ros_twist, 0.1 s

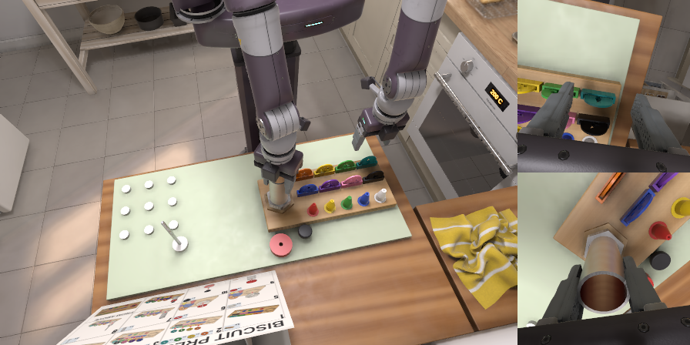R 460 -89 128, 1 0 -100, 63 77 0, 46. L 388 172 117, -12 0 -99, 1 100 0, 69. Base. Camera 824 -169 776, -53 5 -85, 19 98 -6

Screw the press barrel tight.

right_twist: {linear: {x: -0.004, y: 0.006, z: -0.003}, angular: {x: -0.04, y: -0.02, z: -2.08}}
right_gripper: {position: 0.040}
left_twist: {linear: {x: 0.000, y: 0.000, z: 0.000}, angular: {x: 0.00, y: 0.00, z: 0.00}}
left_gripper: {position: 0.069}
cmd_vel: {linear: {x: 0.000, y: 0.000}, angular: {z: 0.00}}
